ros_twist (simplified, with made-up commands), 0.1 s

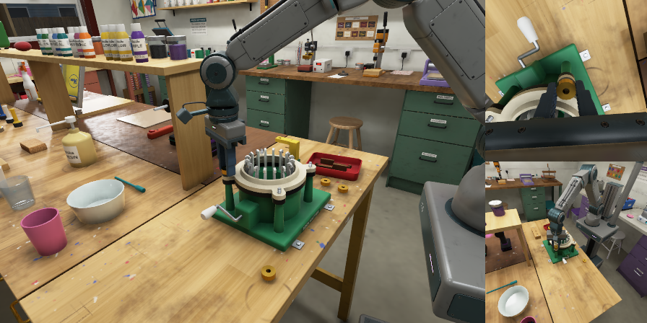R 612 121 999, 0 0 -100, 83 -56 0, 26. Camera 316 643 1312, 39 -80 -44, -91 -42 -4

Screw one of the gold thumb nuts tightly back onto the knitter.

twist: {linear: {x: 0.000, y: 0.000, z: 0.000}, angular: {x: 0.00, y: 0.00, z: 0.00}}
gripper: {position: 0.041}
